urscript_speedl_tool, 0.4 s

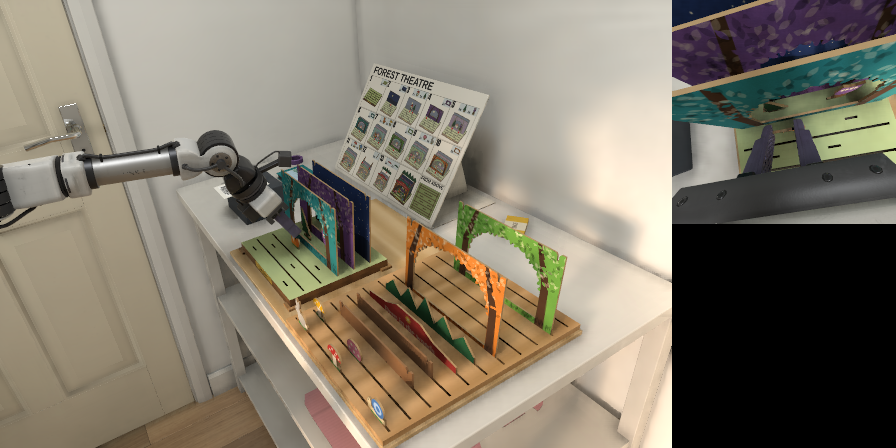R -139 514 887, 43 86 27, 51 1 -86, 26. Base. Camera 591, -5 50 86, 100 9 0

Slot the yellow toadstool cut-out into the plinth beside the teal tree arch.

speedl(in_tool([-0.001, 0.000, 0.001, 0.00, 0.00, 0.00]), a=5)
rq_move(159)
set_base([0.000, 0.000, 0.000])
